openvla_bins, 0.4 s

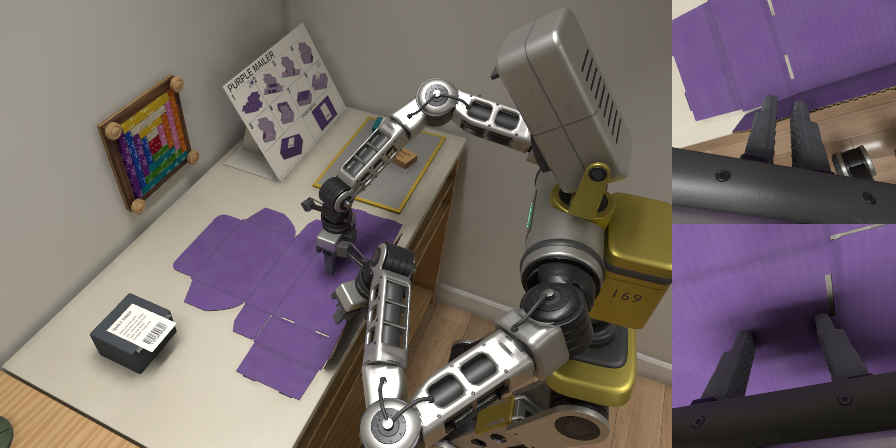R 0 88 1348, -1 72 70, 44 -62 65, 54. L 14 182 1126, -40 55 73, 80 -18 57, 14. Base. Camera 1010, 0 -72 -69

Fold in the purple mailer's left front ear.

128 128 128 128 128 128 125 144 159 107 161 88 50 0 128 128 128
